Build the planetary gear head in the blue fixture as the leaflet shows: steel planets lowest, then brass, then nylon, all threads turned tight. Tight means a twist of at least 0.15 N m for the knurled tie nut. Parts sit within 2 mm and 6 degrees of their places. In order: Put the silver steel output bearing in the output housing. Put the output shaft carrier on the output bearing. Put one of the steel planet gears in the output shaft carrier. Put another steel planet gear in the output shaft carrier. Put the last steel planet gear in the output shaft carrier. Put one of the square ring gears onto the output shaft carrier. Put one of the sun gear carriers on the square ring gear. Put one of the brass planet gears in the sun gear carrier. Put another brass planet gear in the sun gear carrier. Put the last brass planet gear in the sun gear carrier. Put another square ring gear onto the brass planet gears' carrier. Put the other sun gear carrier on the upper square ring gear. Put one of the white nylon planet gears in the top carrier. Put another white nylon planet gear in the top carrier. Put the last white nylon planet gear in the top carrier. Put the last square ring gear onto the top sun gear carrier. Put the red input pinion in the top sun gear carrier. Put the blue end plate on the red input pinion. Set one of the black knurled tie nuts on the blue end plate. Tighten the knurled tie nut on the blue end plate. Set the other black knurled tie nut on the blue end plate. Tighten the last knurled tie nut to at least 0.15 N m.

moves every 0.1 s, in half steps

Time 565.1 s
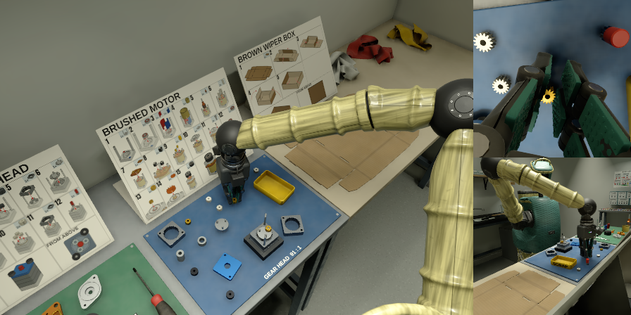C547 R498710413500600501595500531014e602602379

R510420482500504500500e532476472
R520414466498510500500e540466460
R532412448498514500500e548458448
R540420434500516500500e554458442
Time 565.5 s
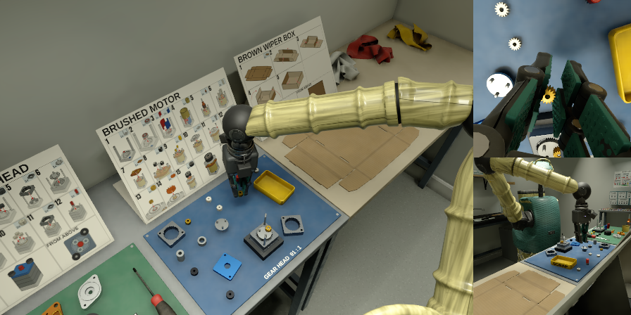C547 R503692405499600501597500524014e610596370

R541440430500516500500e552464446
R541462430498516498500e548470450
R541482430498518498500e544476454
R541496430498518500500e542482458
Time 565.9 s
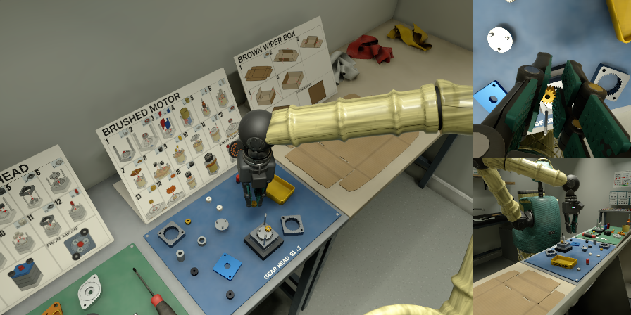C547 R512685390500600501599500511014e621589359

R538506436498516500500e538486466
R532512444498514500500e530490472
R524514456498510498500e522494478
R518510468498508498500e516496484
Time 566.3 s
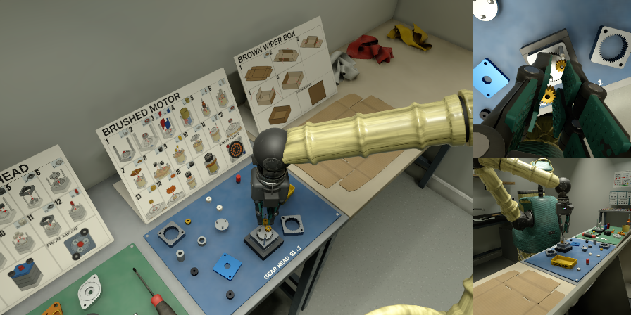C547 R519687379500600500600500502014e628586352

R510506484
hold
hold
hold
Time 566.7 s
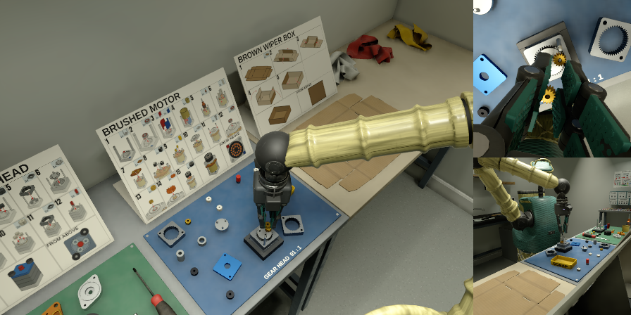C547 R519688378500600500600500501014e629586351

R500504500
R500512500
R498526500
R498538500
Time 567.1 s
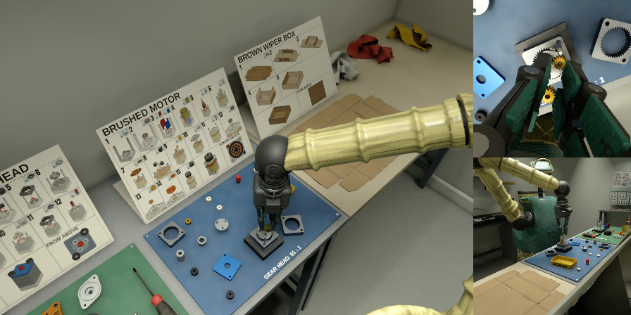C547 R519691378500600500600500501014e628586352

R498538498
R500530498e496506512
R500522500e498506512
R500516500
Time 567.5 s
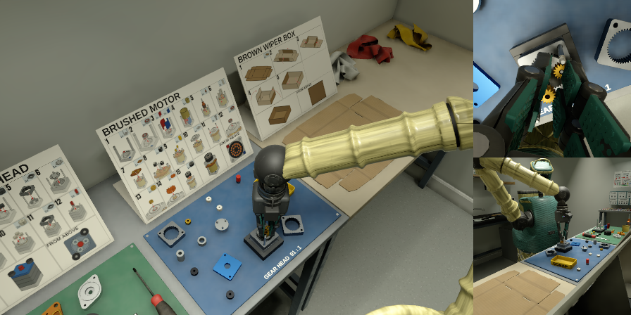C547 R519698378500600500600500501014e626587355

R500512500
R500508500
R500504500
R498504500
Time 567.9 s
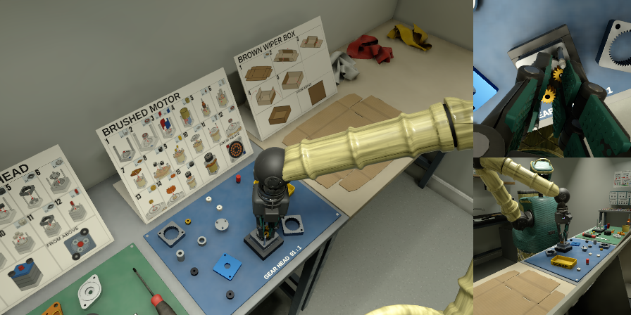C547 R519699378500600500600500501014e625587356

hold
hold
R500500498
hold
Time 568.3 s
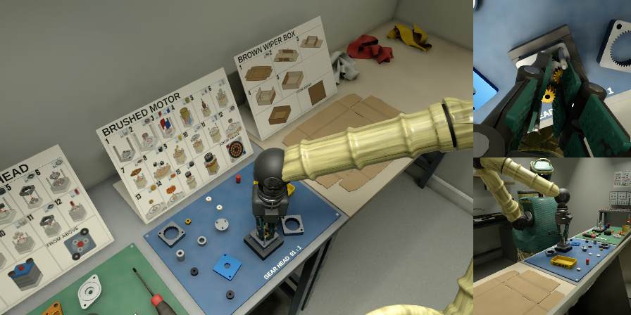C547 R519700378500600500600500501014e625587356

hold
hold
R500500500500500500510
R500500500500500500506
hold
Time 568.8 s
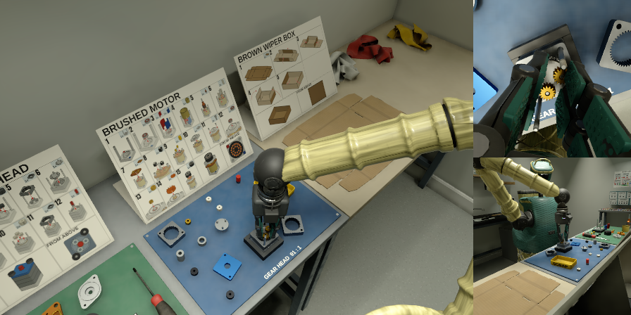C547 R519700378500600500600500501020e625587356

hold
R500490500
R500472498
R500456498e516496486
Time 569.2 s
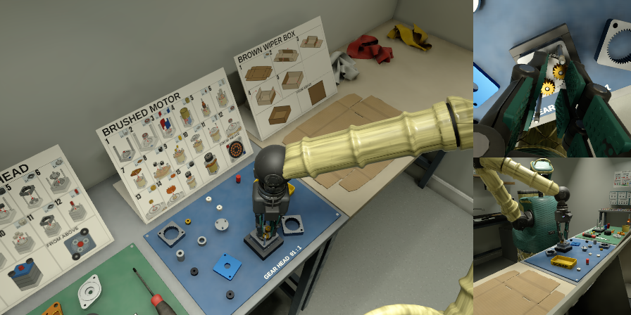C547 R520696377500600500600500501020e626587354

R500448498e518496484
R490454504500504500507e504492488
R470466510500508500500
R446478518500514500500
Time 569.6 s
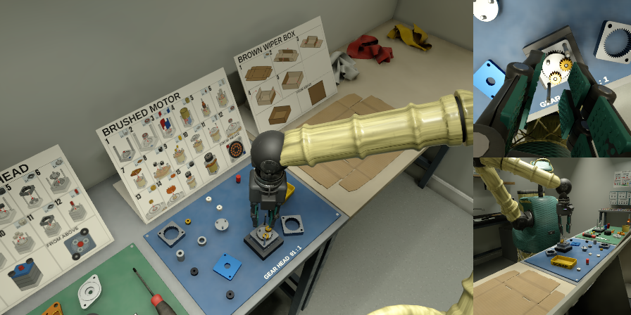C547 R515687379500600500600500497027e626585352

R428492527500520500500
R420504529500524500500e410484517
R416514531500526500500e404492521
R416528531500524502500e404498521
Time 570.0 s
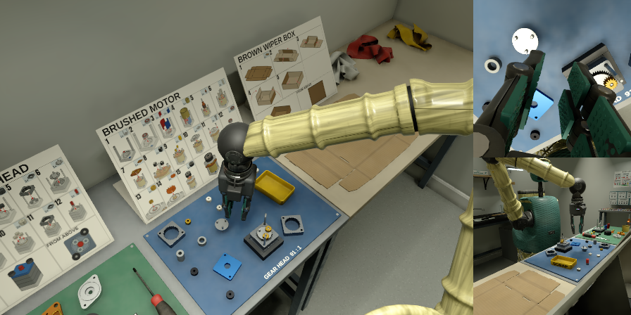C547 R498689385500600499598499479027e607582355

R416540531502524502500e400502523
R416548531502524502500e398508525
R416552531500524502500e398514525
R422552529500524502500e404518521
